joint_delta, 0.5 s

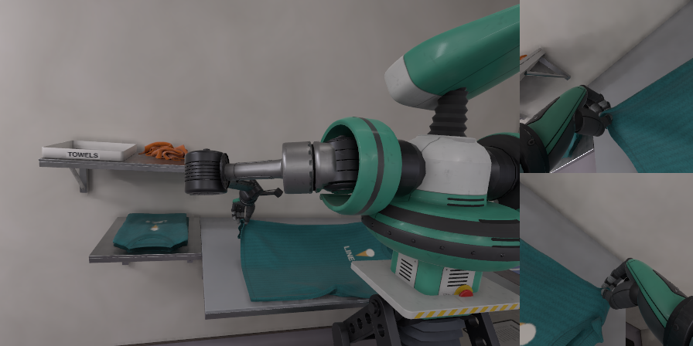R joints 16 46 -17 110 27 -62 30, 534 -282 975, 20 0 -98, 98 0 20, 0, tips 13 45 122, 16 58 126, 4 57 125, -12 51 122, -28 53 109. L joints 68 69 -86 104 38 -42 58, 543 303 955, 15 0 -99, -99 1 -15, 0, tips 17 -47 121, 23 -61 126, 4 -56 124, -13 -53 122, -27 -54 109. Torso joints 354. Base. Camera -484 514 1354, 95 -23 -19, -22 -97 9

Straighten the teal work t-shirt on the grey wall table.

R496508507514508491503500t506525487i503480492m501492496r500500500l500500500 L503512501516501496502500t502479488i497519492m500507496r500500500l500500500 B500500500
